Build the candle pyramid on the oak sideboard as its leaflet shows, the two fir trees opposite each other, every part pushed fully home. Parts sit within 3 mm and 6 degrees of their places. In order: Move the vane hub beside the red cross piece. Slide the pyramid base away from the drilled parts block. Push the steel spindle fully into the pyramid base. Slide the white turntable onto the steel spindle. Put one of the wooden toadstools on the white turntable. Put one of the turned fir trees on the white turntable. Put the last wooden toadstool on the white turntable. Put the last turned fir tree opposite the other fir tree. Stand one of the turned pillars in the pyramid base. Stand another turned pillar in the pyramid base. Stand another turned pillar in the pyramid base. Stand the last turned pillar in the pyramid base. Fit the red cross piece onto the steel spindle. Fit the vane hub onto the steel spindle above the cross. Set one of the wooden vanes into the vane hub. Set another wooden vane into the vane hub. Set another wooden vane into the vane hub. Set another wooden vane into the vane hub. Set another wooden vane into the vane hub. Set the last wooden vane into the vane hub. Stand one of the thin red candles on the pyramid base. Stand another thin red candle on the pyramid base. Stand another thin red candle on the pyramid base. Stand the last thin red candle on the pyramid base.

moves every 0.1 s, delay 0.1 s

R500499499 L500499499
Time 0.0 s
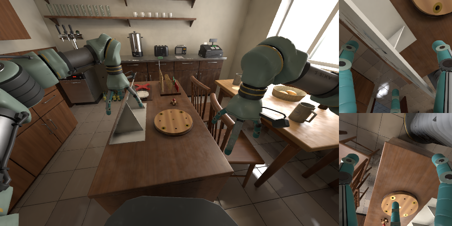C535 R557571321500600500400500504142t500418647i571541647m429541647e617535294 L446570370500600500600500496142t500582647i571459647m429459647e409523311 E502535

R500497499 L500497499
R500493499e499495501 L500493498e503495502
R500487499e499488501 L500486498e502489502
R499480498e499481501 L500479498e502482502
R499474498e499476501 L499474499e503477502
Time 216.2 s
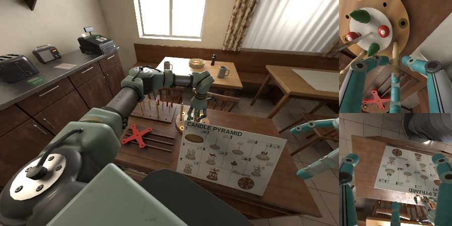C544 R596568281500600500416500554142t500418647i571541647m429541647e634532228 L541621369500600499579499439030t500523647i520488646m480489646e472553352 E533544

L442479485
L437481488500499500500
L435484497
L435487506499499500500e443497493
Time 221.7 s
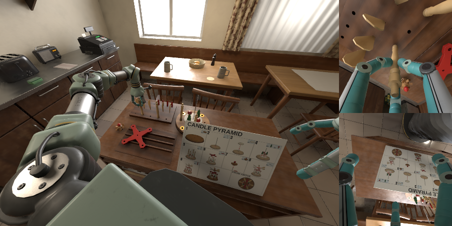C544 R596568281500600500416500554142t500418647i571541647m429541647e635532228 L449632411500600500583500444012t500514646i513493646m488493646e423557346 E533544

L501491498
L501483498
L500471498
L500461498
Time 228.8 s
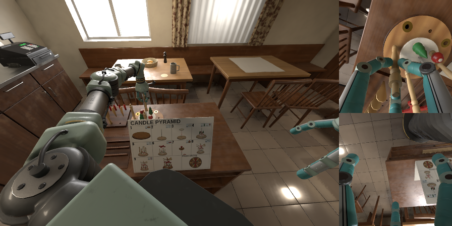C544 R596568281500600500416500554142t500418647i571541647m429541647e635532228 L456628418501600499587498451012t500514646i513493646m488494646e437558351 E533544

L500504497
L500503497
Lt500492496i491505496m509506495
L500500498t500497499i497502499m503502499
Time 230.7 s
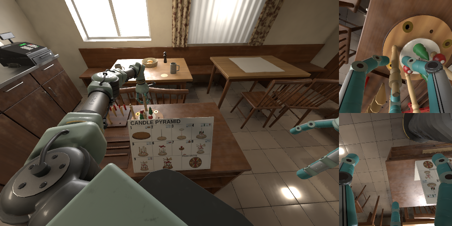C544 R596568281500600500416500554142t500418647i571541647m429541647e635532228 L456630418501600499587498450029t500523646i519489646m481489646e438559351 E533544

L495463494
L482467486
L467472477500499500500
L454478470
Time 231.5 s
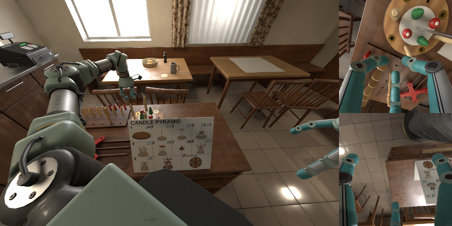C544 R596568281500600500416500554142t500418647i571541647m429541647e635532228 L435612405501600500588499452030t500523646i520488646m481489646e411548341 E533544

L444492472500498501500
L443495473
L443498473500498500500
L443500473
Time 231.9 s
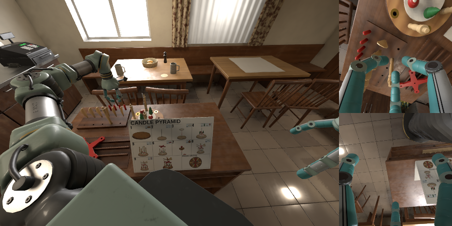C544 R596568281500600500416500554142t500418647i571541647m429541647e635532228 L414610396500600500589500454030t500523646i520488646m481489646e396549329 E533544

L446502474500498501500
L458506479
L472511485
L486509492
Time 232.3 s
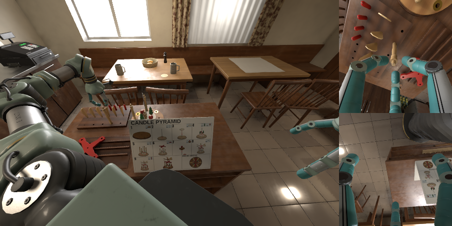C544 R596568281500600500416500554142t500418647i571541647m429541647e636532228 L397612389500600500589500455030t500523646i520488646m481489646e387552319 E533544

hold
hold
hold
hold
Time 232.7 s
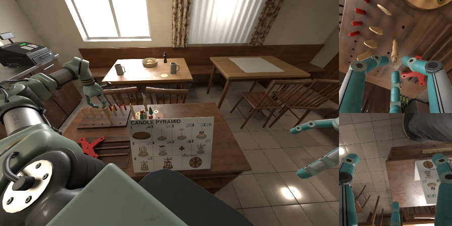C544 R596568282500600500416500554142t500418647i571541647m429541647e635532228 L394614387500600500589500455030t500523646i520488646m481489646e385553317 E533544

L500507498
L500516499
L500525499
L500527500
L500528499
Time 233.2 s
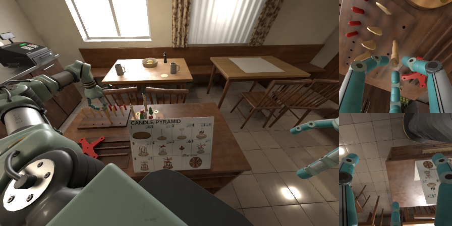C544 R596568281500600500416500554142t500418647i571541647m429541647e636532228 L394619388500600500590500455030t500523646i520488646m481489646e386553318 E533544

L501527499501500499500
L500523498
L500517498
L500509498
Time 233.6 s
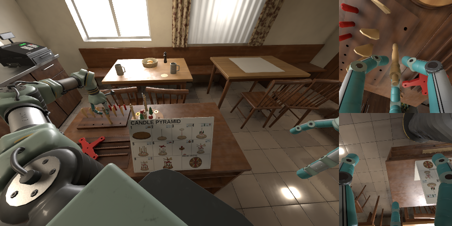C544 R596568281500600500416500554142t500418647i571541647m429541647e636532228 L394629388500600500590500455030t500523646i520488646m481489646e387554319 E533544

hold
hold
Lt500496500i497502500m503501500
Lt500488500i490506500m509505500
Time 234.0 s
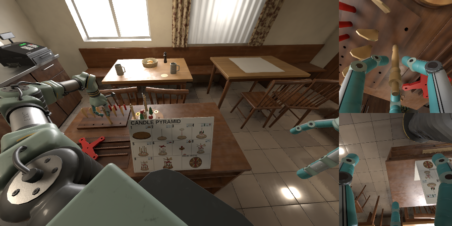C544 R596568281500600500416500554142t500418647i571541647m429541647e636532228 L394632388500600500590500455030t500523646i520488646m481489646e387554319 E533544

Lt500489500
Lt500498499i498501499m502502499
Lt500496497i494504496m507504496
Lt500492495i489507493m512507493
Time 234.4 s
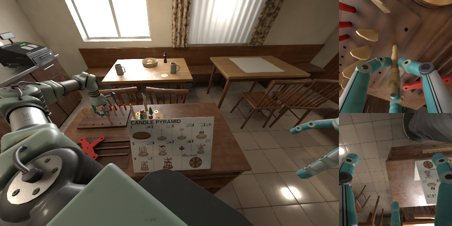C544 R596568281500600500416500554142t500418647i571541647m429541647e636532228 L394632388500600500590500455015t500514647i514492647m486492647e387554319 E533544

Lt500490495i487507493m513507493
Lt500491496m512506494
hold
hold
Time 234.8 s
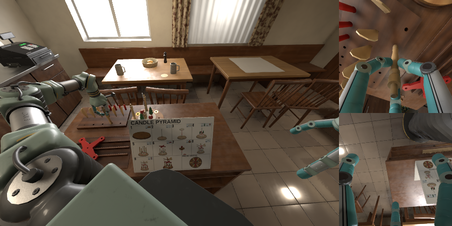C544 R596568281500600500416500554142t500418647i571541647m429541647e636532228 L394632388500600500590500455013t500513645i514493646m487493645e387554319 E533544

hold
hold
L501498499
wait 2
L500491499
L500484499
L502473500
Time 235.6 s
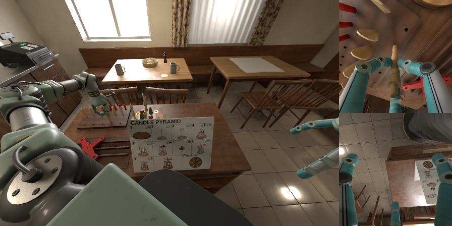C544 R596568281500600500416500554142t500418647i571541647m429541647e636532228 L394631388500600500590500456013t500513645i513493646m487493645e387554319 E533544

L504464502
L512454509
L520448517500499500500
L528446522
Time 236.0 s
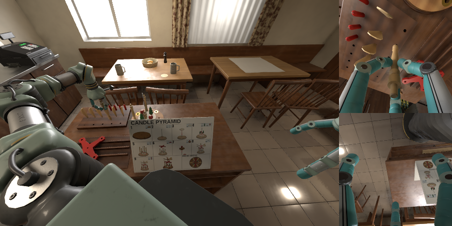C544 R596568281500600500416500554142t500418647i571541647m429541647e636532228 L397618390501600501590500455013t500513645i513493646m487493645e387553319 E533544

L533446523500498500500e527481528
L537448522
L540449520
L545454517500499501500
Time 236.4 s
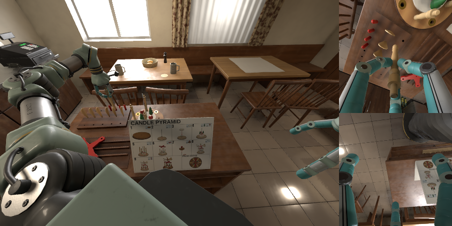C544 R596568281500600500416500554142t500418647i571541647m429541647e635532228 L408600399501600501590499457013t500513645i513493646m487493645e394548327 E533544

L550458515500498500500
L555463514
L557467512500498500500
L560474509
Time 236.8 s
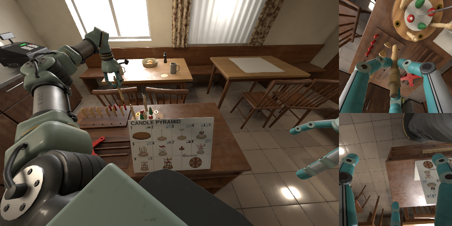C544 R596568281500600500416500554142t500418647i571541647m429541647e636532228 L426586405501600501591499459013t500513645i513493646m487493645e405540336 E533544

L563481506500498500500
L565492503
L566502500500498500500
L563515496500498500500
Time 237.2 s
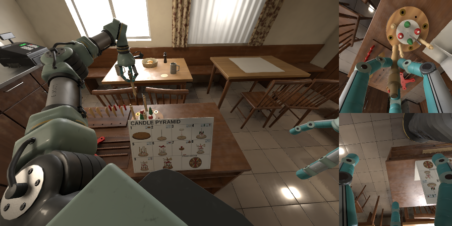C544 R596568281500600500416500554142t500418647i571541647m429541647e635532228 L448581407500600500592500461013t500513645i513493646m487493645e418535342 E533544

L559525494
L553535492501498499500
L548542491501498499500
L540549489
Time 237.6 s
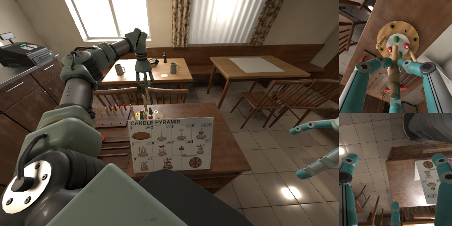C544 R596568281500600500416500554142t500418647i571541647m429541647e635532228 L468591406500600501593500463013t500513645i513493646m487493645e427539347 E533544

L532555488500499499500
L523559488500499499500
L515559489500498500500
L509551491
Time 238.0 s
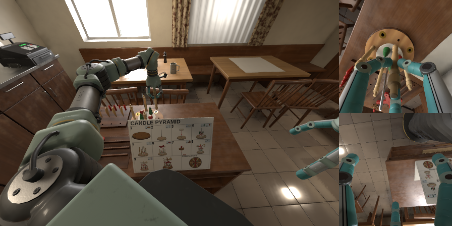C544 R596568281500600500416500554142t500418647i571541647m429541647e635532228 L479611402500600500594500465013t500513645i513493646m487493645e431550349 E533544

L506540493
L503523496
hold
hold
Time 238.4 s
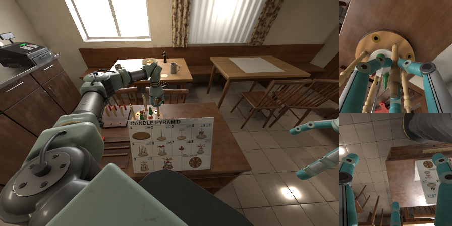C544 R596568281500600500416500554142t500418647i571541647m429541647e635532228 L481625400500600500594500466013t500513645i513493646m487493645e432558350 E533544

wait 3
L501500498500500501500
L502502498
L502504498500500502500
L501505498
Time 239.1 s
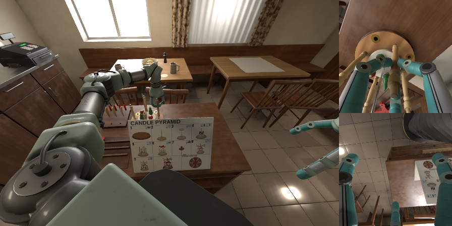C544 R596568281500600500416500554142t500418647i571541647m429541647e635532228 L482625400500600500594501466013t500513645i513493646m487493645e432558350 E533544

L500504498
L499504498
L499503498i487505494m513506493
L499503498
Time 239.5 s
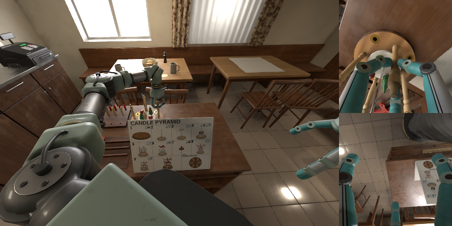C544 R596568281500600500416500554142t500418647i571541647m429541647e635532228 L482627400498600500594502466013t500513645i513493646m487493645e433559350 E533544

L500502498
hold
hold
L500498499
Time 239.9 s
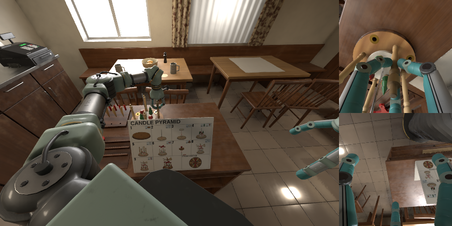C544 R596568281500600500416500554142t500418647i571541647m429541647e635532228 L482629400498600500594502466013t500513645i513492646m487493645e433560350 E533544

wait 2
L500500498
L500502498
L500504498
L500504499
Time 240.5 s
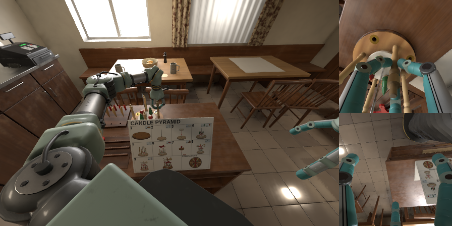C544 R596568281500600500416500554142t500418647i571541647m429541647e635532228 L482629400498600500594502466013t500513645i513492646m487493645e433560350 E533544

L500504499
Lt500494497i490505495m510504495
L500501498t500498499i497502498m503502498
Lt500501500i501500500m499500500
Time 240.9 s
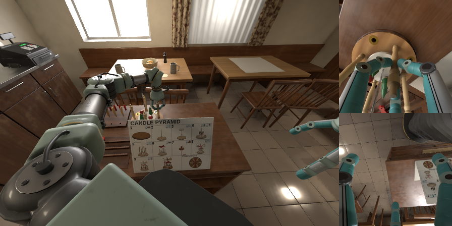C544 R596568281500600500416500554142t500418647i571541647m429541647e635532228 L482631400498600500594502466013t500513645i513492646m487493645e434561350 E533544

L500499498t500502500i502499500m498499500
Lt500503500i503498500m497498500
Lt500504500i503498500m497498500
Lt500506500i504498500m496498500
Lt500505501m497498501
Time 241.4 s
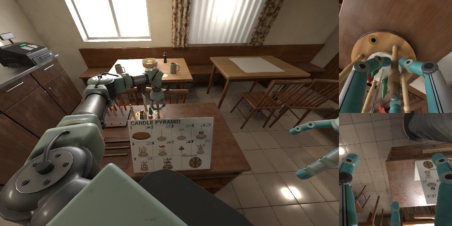C544 R596568281500600500416500554142t500418647i571541647m429541647e635532228 L482632400498600500594502466020t500517646i517491646m484491646e434561350 E533544

Lt500504501i502499501
hold
hold
L500489499
L500479499
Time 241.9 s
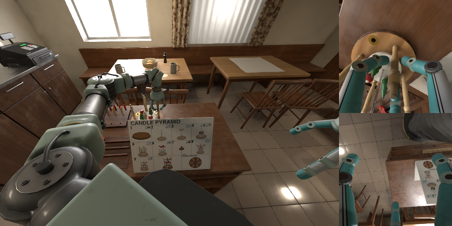C544 R596568281500600500416500554142t500418647i571541647m429541647e635532228 L482632400498600500594502466028t500522646i520489647m481489646e434561350 E533544

L500470498m499500500
L500466498t500504500i503498500m496498500
L500459498t500513500i510494500m489494500
L500452498t500520500i517490500m482490500
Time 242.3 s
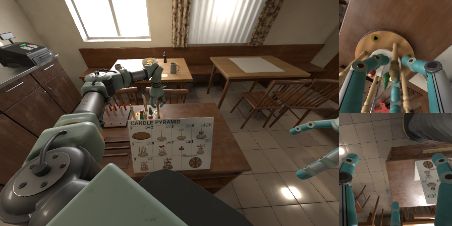C544 R596568281500600500416500554142t500418647i571541647m429541647e635532228 L482623400498600501594502466030t500523646i520489647m480489646e433557350 E533544

L500446499t500521500i519489500m481489500
L500444499
L500445499t500507500
L500449498
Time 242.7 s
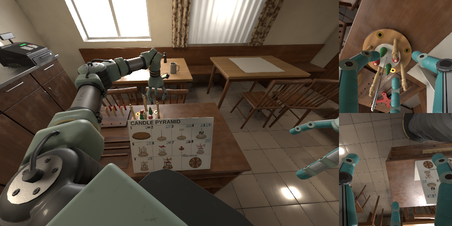C544 R596568281500600500416500554142t500418647i571541647m429541647e635532228 L482606400499600501594502466073t500545647i538478647m461478647e432548350 E533544

L500459498
L500469498
L500482498
hold
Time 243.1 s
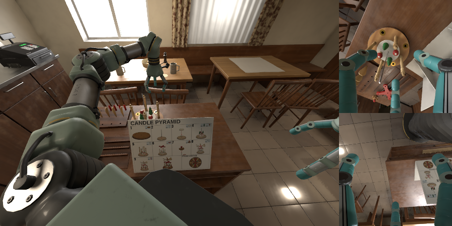C544 R596568281500600500416500554142t500418647i571541647m429541647e635532228 L482591400498600501594502466079t500548647i541477647m459477646e433539349 E533544

hold
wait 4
L499499498
hold
hold
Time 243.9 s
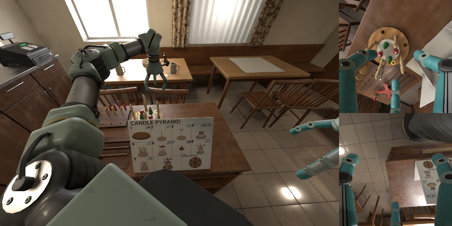C544 R596568281500600500416500554142t500418647i571541647m429541647e635532228 L482589400498600500594502466079t500548647i541477647m459477646e434538349 E533544

B500500504
B500500517
B500501535
B500501551
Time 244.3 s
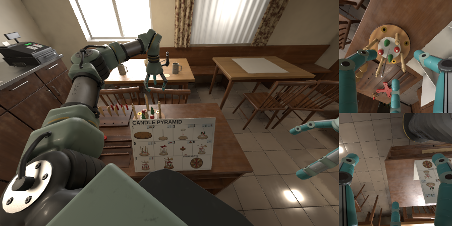C544 R596568281500600500416500554142t500418647i571541647m429541647e635532226 L481589400498600500594502466079t500548647i541477647m459477646e435538350 E533544

B500501561
B500501565
B499501563
B499501555
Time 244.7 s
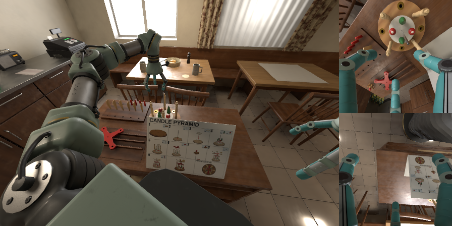C544 R596568281500600500416500554142t500418647i571541647m429541647e635532224 L482589400498600500594502466079t500548647i541477647m459477646e436538350 E533544

B500501541
B500501523
hold
hold
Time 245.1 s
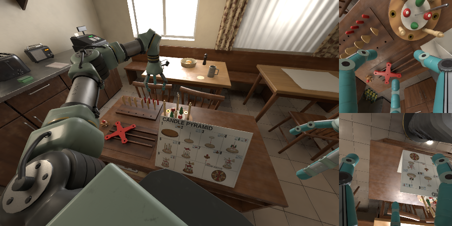C544 R596568281500600500416500554142t500418647i571541647m429541647e636532227 L482589400499600500594501466079t500548647i541477647m459477646e434538349 E533544

hold
hold
hold
hold
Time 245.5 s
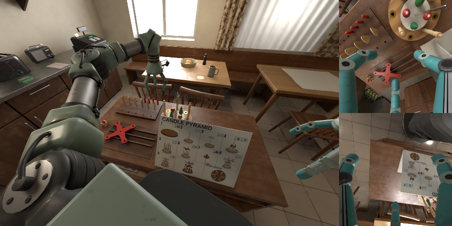C544 R596568281500600500416500554142t500418647i571541647m429541647e635532228 L482589400498600500594502466079t500548647i541477647m459477646e433538349 E533544

E507500
E528501
E552501
E563501
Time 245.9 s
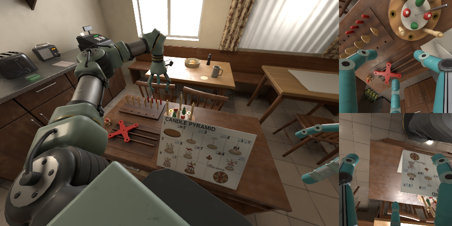C544 R598568276500600500419500559142t500418647i571541647m429541647e635532220 L491589401498600500592502460079t500548647i541477647m459477646e440538353 E536544

E551501
hold
hold
hold
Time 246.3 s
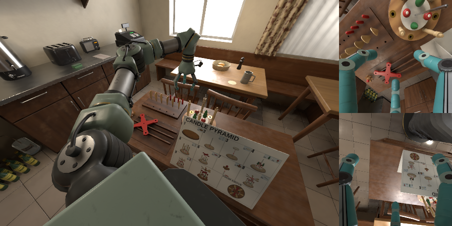C545 R606568256500600500433500574142t500418647i571541647m429541647e630532194 L526589400498600501582502443079t500548647i541477647m459477646e466538363 E547544

hold
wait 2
L491505496
L481513494500499500500
L468524491
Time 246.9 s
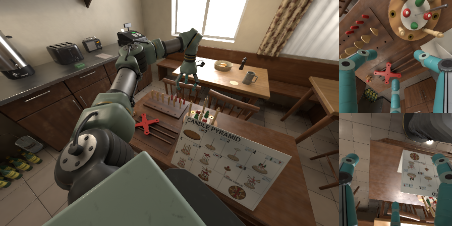C545 R606568255500600500433500574142t500418647i571541647m429541647e630532193 L527589399498600501581502442079t500548647i541477647m459477646e467538363 E548544

L460531489500498499500
L454536488500497499500
L451537487
L451538487499497500500
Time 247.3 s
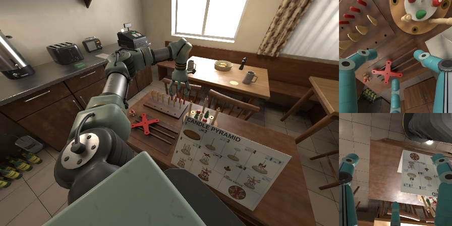C545 R606568255500600500433500574142t500418647i571541647m429541647e630532193 L514600396499600501583501444079t500548647i541477647m459477646e452545362 E548544

L451538486499497500500
L452538486
L451538486500498499500
L451538486500497499500
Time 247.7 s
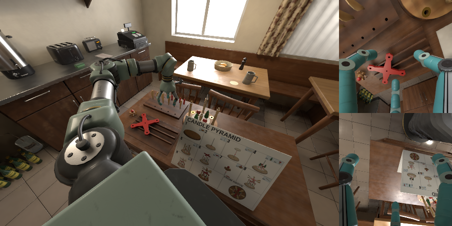C545 R606568255500600500433500574142t500418647i571541647m429541647e630532193 L497614392499600500585501447079t500548647i541477647m459477646e435552358 E548544

L451538486
L451538486500497500500
L452538487
L452538487500498500500
